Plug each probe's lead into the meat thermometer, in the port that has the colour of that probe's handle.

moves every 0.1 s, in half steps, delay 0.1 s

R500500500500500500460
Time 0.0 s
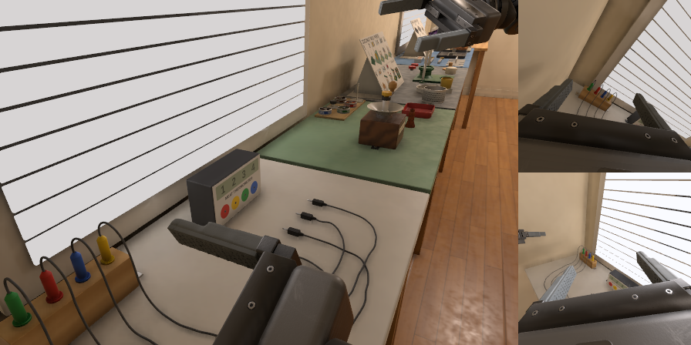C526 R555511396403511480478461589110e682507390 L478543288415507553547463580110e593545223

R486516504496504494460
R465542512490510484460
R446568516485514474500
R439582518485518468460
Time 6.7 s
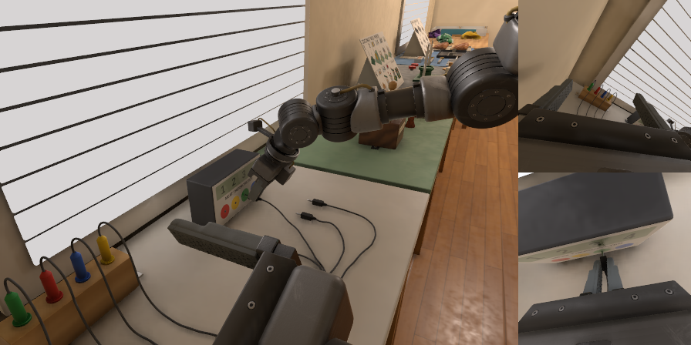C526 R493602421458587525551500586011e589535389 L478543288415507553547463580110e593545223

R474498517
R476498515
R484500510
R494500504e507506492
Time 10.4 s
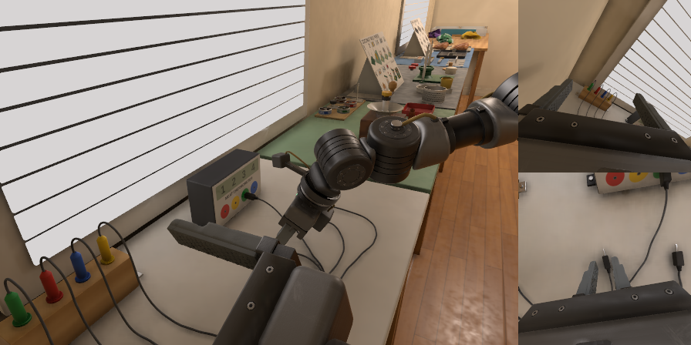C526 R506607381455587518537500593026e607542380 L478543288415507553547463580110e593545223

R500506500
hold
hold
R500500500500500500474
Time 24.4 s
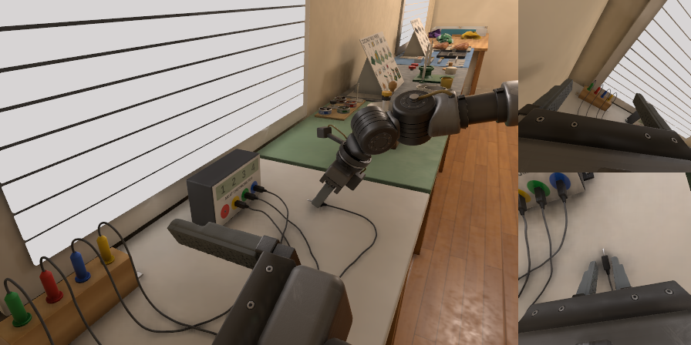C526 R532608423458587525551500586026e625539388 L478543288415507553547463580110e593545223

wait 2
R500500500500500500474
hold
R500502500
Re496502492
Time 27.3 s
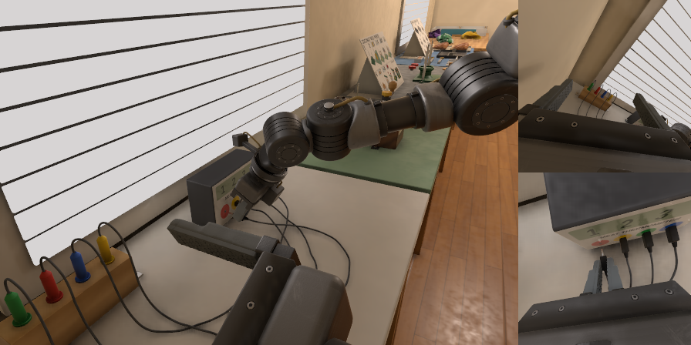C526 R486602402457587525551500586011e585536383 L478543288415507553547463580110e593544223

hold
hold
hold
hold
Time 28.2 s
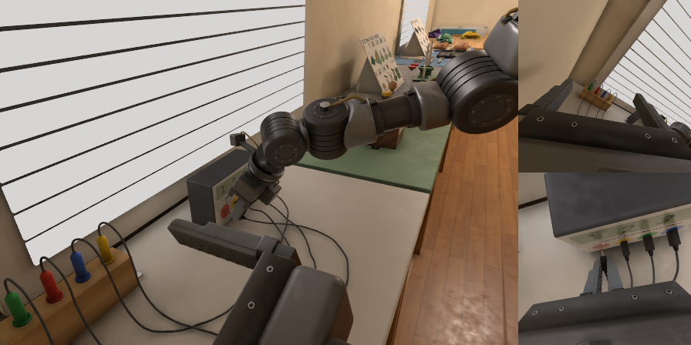C526 R485602403457587525551500586011e583535383 L478543288415507553547463580110e593544223

R482500511
R477500514
R472500516
R476500515
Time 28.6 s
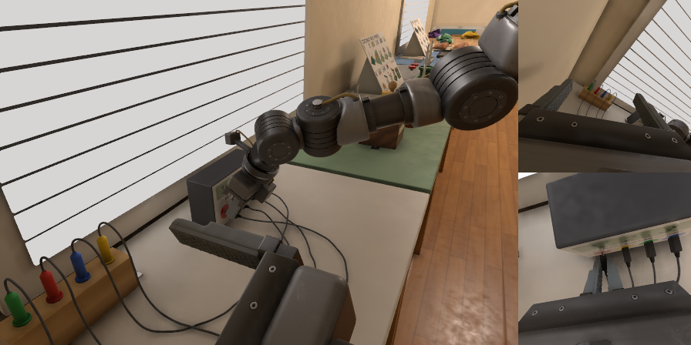C526 R483602404459588525551500586011e579533383 L479543288415507553547463580110e593544223

R481500513
R494500506e506506496
R504500499
R505500497501500503500
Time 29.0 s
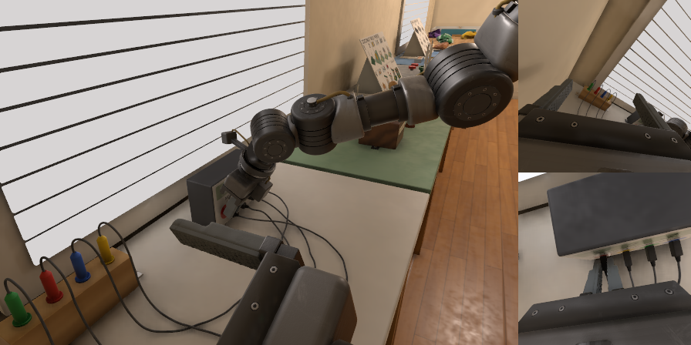C526 R482602405458587525551500586011e580534383 L478543288415507553547463580110e593545223

hold
hold
hold
hold
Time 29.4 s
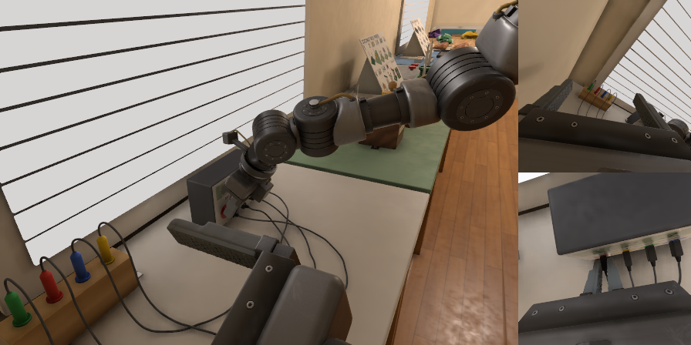C526 R482602405457587525551500586011e580534383 L478543288415507553547463580110e593545223

R500500500
hold
hold
hold
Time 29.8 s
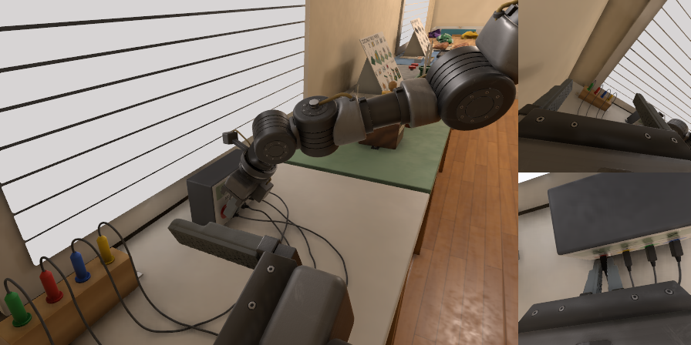C526 R482602405457587525551500586011e580534383 L478543288415507553547463580110e593545223

R502500501500500500511
hold
hold
hold
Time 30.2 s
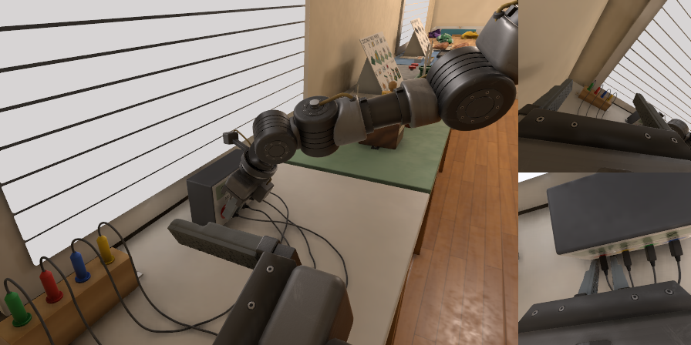C526 R482602405457587525551500586022e580534383 L478543288415507553547463580110e593545223

R506488496
R521462486
R541438477501500503538
R554426469504500506500
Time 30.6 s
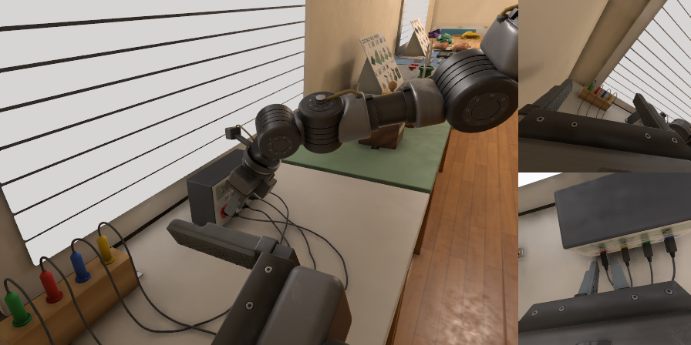C526 R486596403457587525551500586036e586536384 L478543288415507553547463580110e593545223

R562424463504500508500
R563426461504500508500e578516506
R560434465504500508500e570510510
R550450470504500506500e554504515
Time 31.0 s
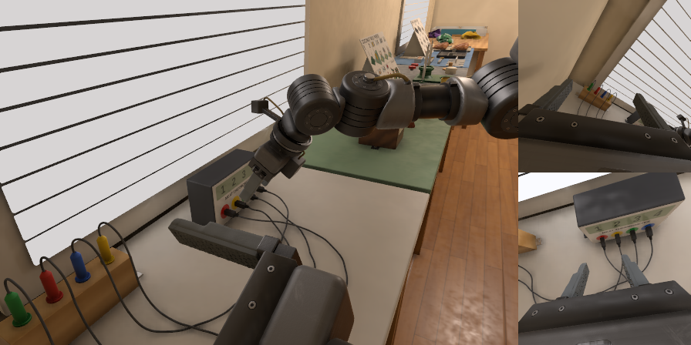C526 R498581395452583528551500586060e602539385 L478543288415507553547463580110e593545223

R536466478503500503500e537498516
R516484488
hold
R498500499
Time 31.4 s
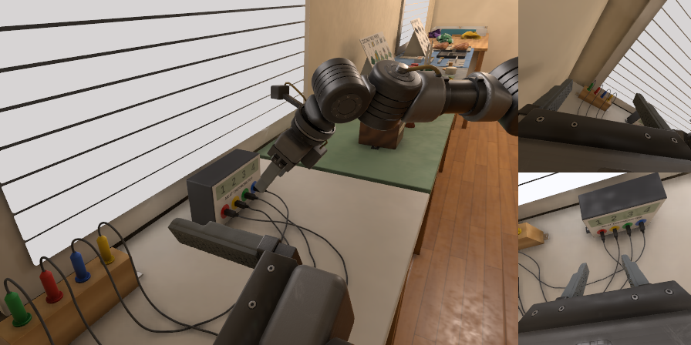C526 R503577393451582529551500586060e606539388 L478543288415507553547463580110e593545223

hold
hold
hold
hold
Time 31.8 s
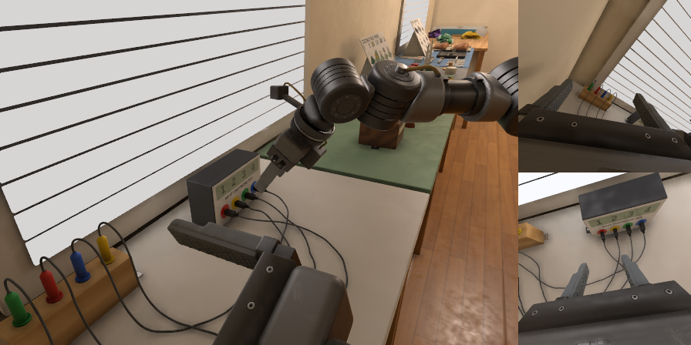C526 R503577393451582529551500586060e606539387 L478543288415507553547463580110e593545223

hold
hold
hold
hold
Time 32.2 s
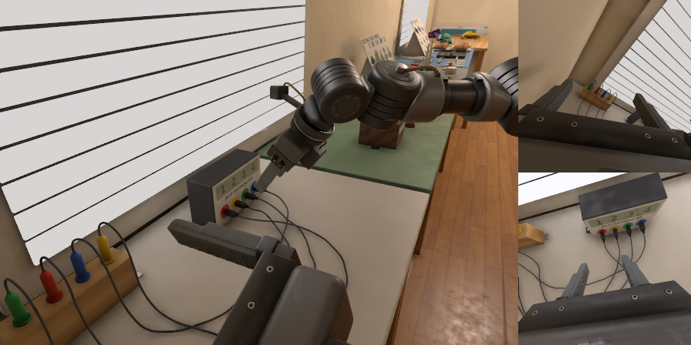C526 R503577393451582529551500586060e606539387 L478543288415507553547463580110e593545223

hold
hold
hold
hold
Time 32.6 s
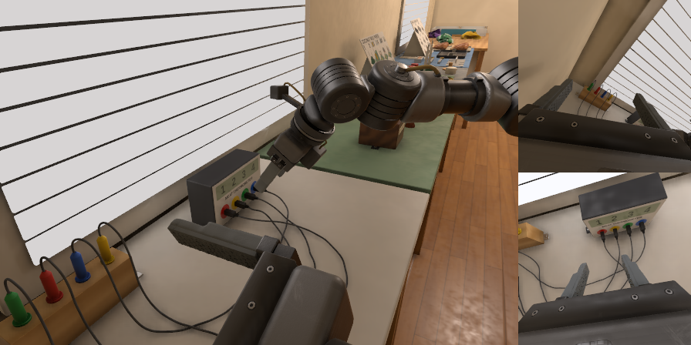C526 R503577393451582529551500586060e606539387 L478543288415507553547463580110e593545223

done
